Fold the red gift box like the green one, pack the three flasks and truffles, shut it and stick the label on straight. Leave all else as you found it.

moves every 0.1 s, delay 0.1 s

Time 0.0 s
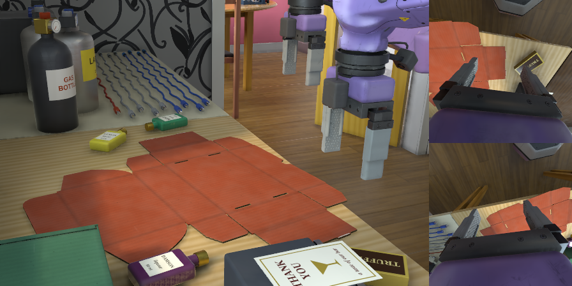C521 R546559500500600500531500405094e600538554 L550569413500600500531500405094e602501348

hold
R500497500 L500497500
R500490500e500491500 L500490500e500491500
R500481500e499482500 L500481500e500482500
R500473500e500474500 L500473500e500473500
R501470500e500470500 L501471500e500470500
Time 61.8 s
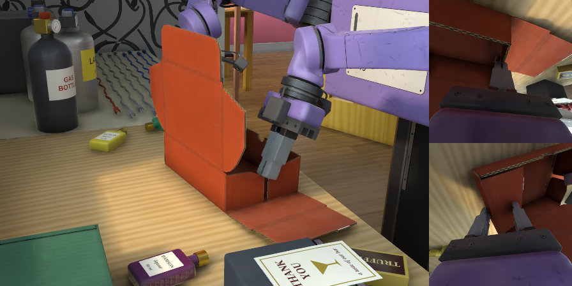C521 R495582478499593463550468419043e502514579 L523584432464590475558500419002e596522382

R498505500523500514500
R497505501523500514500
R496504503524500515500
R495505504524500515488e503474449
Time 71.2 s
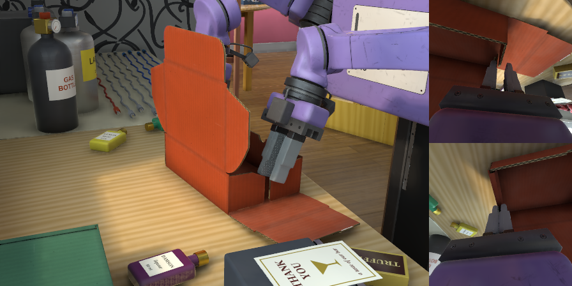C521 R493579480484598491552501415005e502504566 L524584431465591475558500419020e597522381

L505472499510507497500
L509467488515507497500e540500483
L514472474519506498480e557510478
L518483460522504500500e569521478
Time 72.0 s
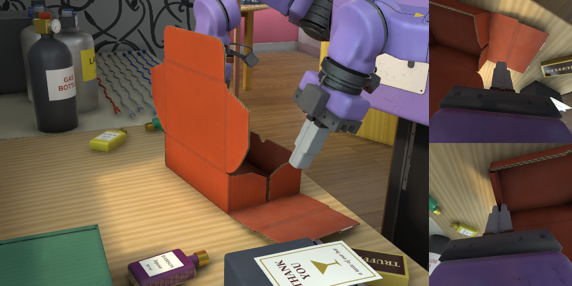C521 R493579480484598491552501415005e502504566 L536573412464592516549533419000e630528373

R498521501491501493500 L527504445523504503500
R497522503487501491500 L522505455523505502500
R496522505486501490500 L514505468522506501500
R495522506487500490500 L507505481522507500500
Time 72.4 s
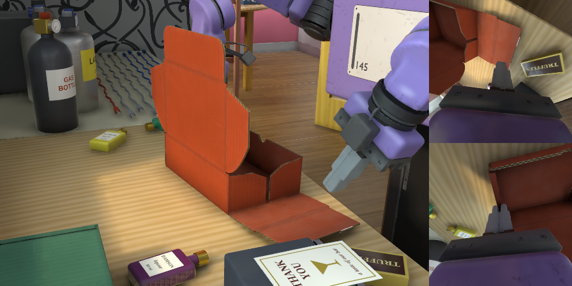C521 R493578481490598481552488415005e502508573 L544574399463585537544551426000e647531375

R495523506488500491500 L501504490521507499500
R495523507488500491500 L498502495516505499500
R495524506489501492500
R496524504493501494500
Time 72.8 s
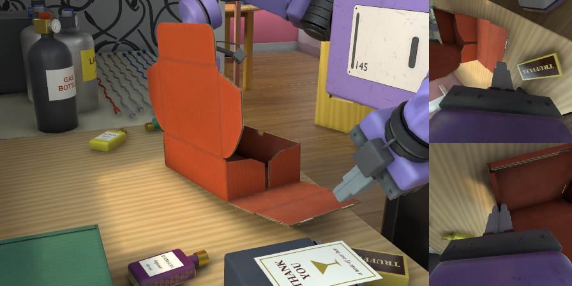C521 R492579483500594465550470419005e504514583 L545574397466577554540564435000e646532374

L497502499501501500500
hold
hold
hold
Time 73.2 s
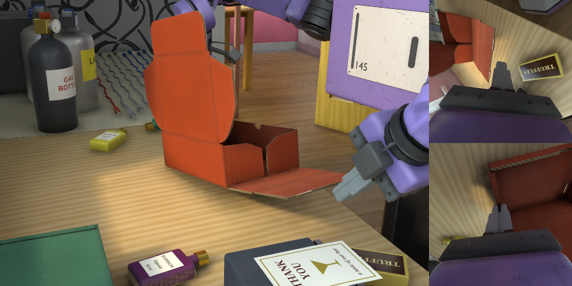C521 R491579484501593462549467420005e505516586 L545574397466576555539565435000e646532374

hold
hold
hold
hold
L496503498
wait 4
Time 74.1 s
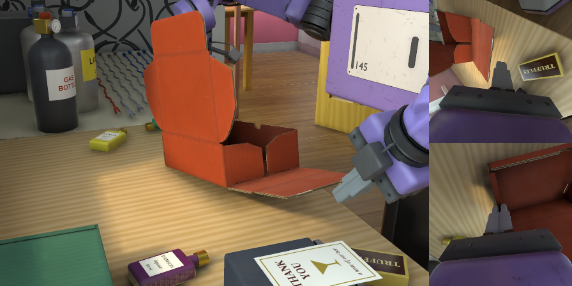C521 R491579484501593462549467420005e505516586 L545574397466576555539565434000e646532374

L490506511
L483511522
Re496504494 L478519531e481506497
L477524531e480508497
R501522496506500501500 L481523525
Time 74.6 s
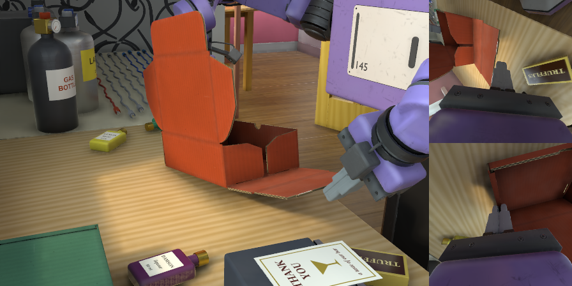C521 R491579484501593462549467420005e505516586 L541577403466577555539564434000e641534374

R502522494510500504500 L486517517
R504521491516500508500 L490509511
R504521491520500510500e487479454 L491505509
R503522492521500511500 L491498509499498501500
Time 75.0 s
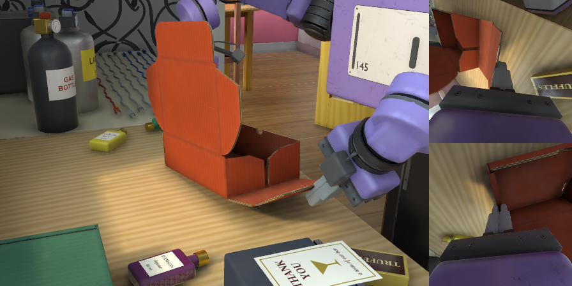C521 R492578482496596471550477417005e503511578 L537582408466576555539565435000e638535373

R503522493520500511500 L491492509498496503500
R502521495 L489486514497494505500
R501521497508500504500 L485482519496494506522
L481482526496494506500
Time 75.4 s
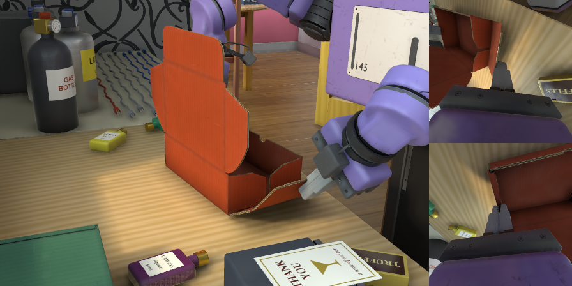C521 R493579480485598490552499414005e502504567 L535579412461576552540564435000e639534373

L478487532496494506532
L475496536497495505500
L475501536498496504514e474500498
L476508535e470502498
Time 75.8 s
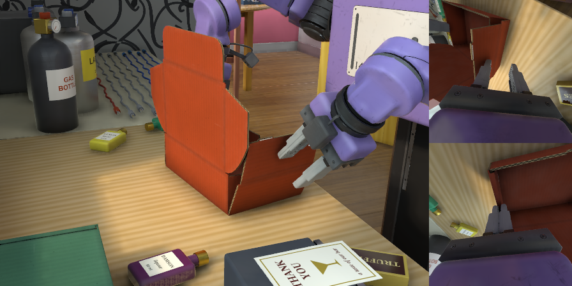C521 R493579480484598491552501414005e502504566 L528574423453576545540564434054e633532373

L478513533e469504500
L480518529e472505502
L483520524499500499500
L487518517494500496500
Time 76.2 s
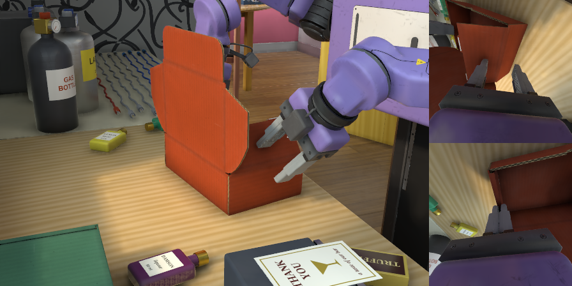C521 R493579480483598491552501414005e502504566 L523578432452576544540564434054e625533373

L491513510486500493500
L494510504480499490500
L496508500477499488500e461479509
L497507498476499487500
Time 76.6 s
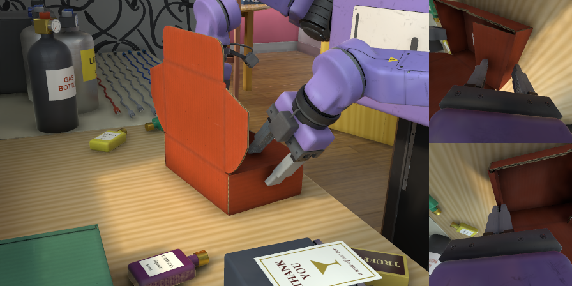C521 R493579480483598491552501414005e502504566 L521581435458585531545549426054e615529374

L498507497475499486488
L498508496475499486500
L499508495475499485500
L499507494476500485500e459475524
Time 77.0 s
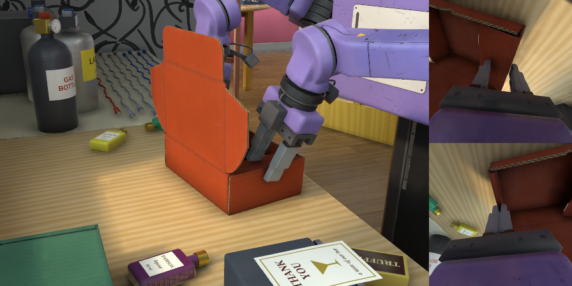C521 R493579480483598491552501414005e502503566 L521582435469594510550526417042e602521379

L499507493476500485500e460476527
L500507492476500485500e462477529
L500506492476500485488e463476532
L501505491476500485500e464477535
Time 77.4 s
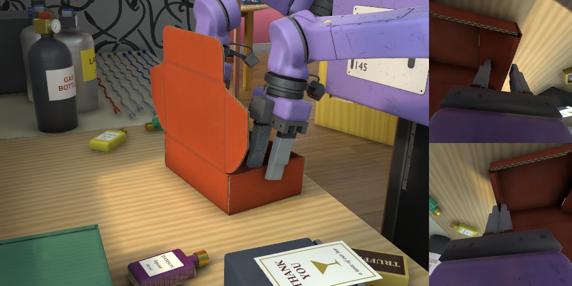C521 R494579480484598491552500414005e502504566 L522584434485598484552494415035e590514387

L501504491477500486500e467480535
L500503493483500490500
hold
L498502495
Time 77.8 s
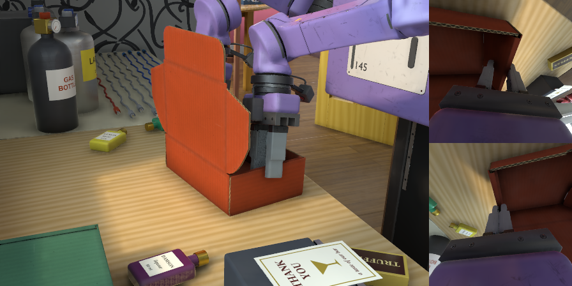C521 R494579480484598490552500414005e502504566 L523584433496594466550472418031e582509396

L498503495498500498500
hold
hold
hold
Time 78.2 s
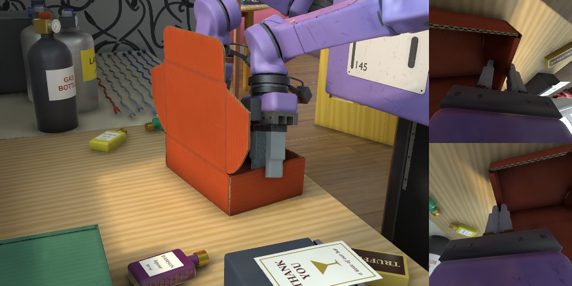C521 R494579480484598490552500414005e502504566 L523584433497593464550470419031e581508397

hold
L498501495502500500494
L499501494503500502488
L499500493505500502500
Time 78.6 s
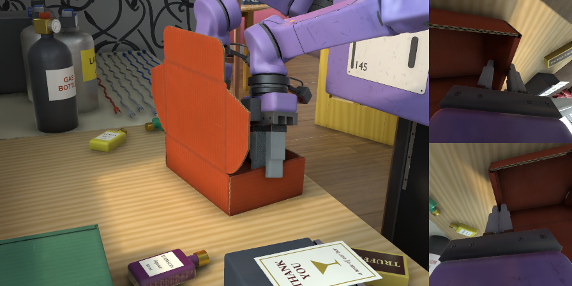C521 R494579480484598490552500414005e502504566 L523584432497593464550470419025e582509396

L499501494505500502500
L498501495503500501500
L499501495
hold
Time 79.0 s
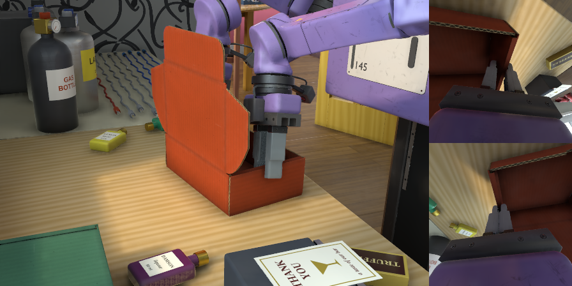C521 R494579480484598490551500414005e502504566 L523584432494595469551476417021e585509393

L498501496500500500490
L498501496500500499490
L499501495499500499491
L498502496498500499492
